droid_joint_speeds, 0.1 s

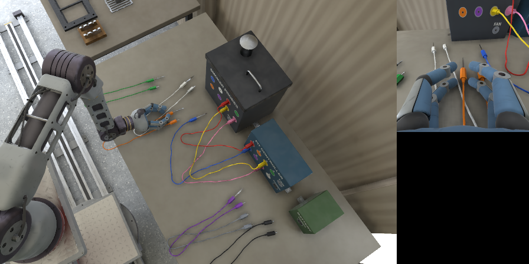R joints -45 85 106 46 -78 98, 634 266 28, 94 -5 -34, -5 -100 1, 21, tips 18 -18 147, 18 19 146, -18 18 147, -18 -19 146. Torso joints 615. Base. Camera 538 -224 1175, 15 29 -95, 88 -47 0

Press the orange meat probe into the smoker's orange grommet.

[0.01, 0.00, -0.01, -0.01, 0.00, -0.01, 0.84, 0.000, 0.000, 0.000, 0.000, 0.012, 0.005, 0.000, 0.017, 0.005, 0.000, -0.013, 0.004, 0.000, 0.000, 0.000, 0.00]
